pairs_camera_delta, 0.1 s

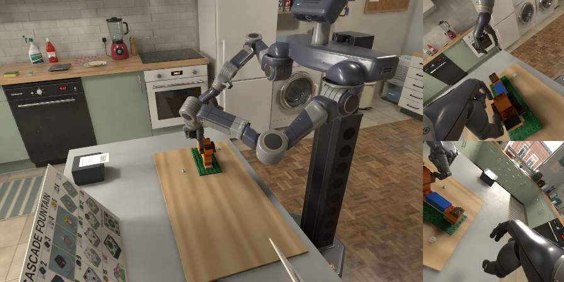R -18 -128 1435, 3 88 48, -97 14 -18, 51, tips 15 14 124, 24 80 126, 6 79 125, -10 40 66, -21 39 59. L -44 14 1202, 16 86 48, 20 45 -87, 21, tips 17 -21 107, 17 -69 108, 7 -45 63, -10 -43 56, -22 -42 51. Base. Camera 699, -3 -88 -47

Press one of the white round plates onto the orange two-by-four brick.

R: position x=+0 y=+0 z=+0 thumb thumb_x=+0 thumb_y=+0 thumb_z=+0 index index_x=+0 index_y=+0 index_z=+0 middle middle_x=+0 middle_y=+0 middle_z=+0 ring ring_x=+0 ring_y=+0 ring_z=+0 little little_x=+0 little_y=+0 little_z=+0 | L: position x=+8 y=-30 z=+4 rotation rx=+0.2 ry=+0.1 rz=+0.8 grip=+4 thumb thumb_x=-1 thumb_y=+2 thumb_z=-1 index index_x=-1 index_y=-5 index_z=+0 middle middle_x=+0 middle_y=+0 middle_z=+6 ring ring_x=+0 ring_y=+2 ring_z=+6 little little_x=+1 little_y=+2 little_z=+5 | base forward=+0 left=+0 turn_left=+0.0
